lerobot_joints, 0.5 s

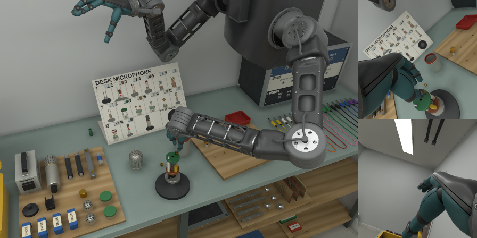R joints 36 15 -29 128 -6 -67 44, 583 -62 629, 76 30 -57, 61 -7 79, 96, tips 15 -12 123, 21 106 124, 4 106 125, -13 107 122. L joints 41 52 -69 112 86 -58 -55, 371 109 211, 1 0 -100, 20 98 0, 18, tips 15 -30 124, 23 -63 125, 6 -64 125, -10 -40 66. Torso joints 603. Base. Camera 734 885 1009, -33 -71 -62, -91 41 2
{"right_j1.pos": 35.7, "right_j2.pos": 15.0, "right_j3.pos": -29.2, "right_j4.pos": 127.5, "right_j5.pos": -6.0, "right_j6.pos": -66.8, "right_j7.pos": 44.2, "right_grip.pos": 100, "right_thumb_x.pos": 15.0, "right_thumb_y.pos": -12.1, "right_thumb_z.pos": 123.1, "right_index_x.pos": 21.1, "right_index_y.pos": 105.7, "right_index_z.pos": 124.2, "right_middle_x.pos": 4.0, "right_middle_y.pos": 106.3, "right_middle_z.pos": 125.3, "right_ring_x.pos": -12.5, "right_ring_y.pos": 106.7, "right_ring_z.pos": 121.6, "left_j1.pos": 40.7, "left_j2.pos": 51.9, "left_j3.pos": -68.7, "left_j4.pos": 112.3, "left_j5.pos": 85.6, "left_j6.pos": -58.4, "left_j7.pos": -54.9, "left_grip.pos": 19, "left_thumb_x.pos": 15.0, "left_thumb_y.pos": -30.3, "left_thumb_z.pos": 124.5, "left_index_x.pos": 23.5, "left_index_y.pos": -63.4, "left_index_z.pos": 125.3, "left_middle_x.pos": 5.9, "left_middle_y.pos": -63.9, "left_middle_z.pos": 124.8, "left_ring_x.pos": -9.9, "left_ring_y.pos": -40.1, "left_ring_z.pos": 66.0, "t1.pos": 603.1, "forward.pos": 0.0, "left.pos": 0.0, "turn_left.pos": 0.0}

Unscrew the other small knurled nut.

{"right_j1.pos": 35.8, "right_j2.pos": 15.0, "right_j3.pos": -29.2, "right_j4.pos": 127.5, "right_j5.pos": -6.0, "right_j6.pos": -66.8, "right_j7.pos": 44.2, "right_grip.pos": 100, "right_thumb_x.pos": 14.9, "right_thumb_y.pos": -12.0, "right_thumb_z.pos": 123.1, "right_index_x.pos": 21.1, "right_index_y.pos": 105.6, "right_index_z.pos": 124.2, "right_middle_x.pos": 3.9, "right_middle_y.pos": 106.3, "right_middle_z.pos": 125.3, "right_ring_x.pos": -12.6, "right_ring_y.pos": 106.7, "right_ring_z.pos": 121.6, "left_j1.pos": 40.4, "left_j2.pos": 51.3, "left_j3.pos": -69.0, "left_j4.pos": 111.0, "left_j5.pos": 85.5, "left_j6.pos": -58.3, "left_j7.pos": -55.7, "left_grip.pos": 19, "left_thumb_x.pos": 14.9, "left_thumb_y.pos": -30.4, "left_thumb_z.pos": 124.4, "left_index_x.pos": 23.5, "left_index_y.pos": -63.4, "left_index_z.pos": 125.2, "left_middle_x.pos": 5.9, "left_middle_y.pos": -63.9, "left_middle_z.pos": 124.8, "left_ring_x.pos": -9.9, "left_ring_y.pos": -40.1, "left_ring_z.pos": 65.5, "t1.pos": 603.0, "forward.pos": -0.1, "left.pos": 0.0, "turn_left.pos": 0.0}
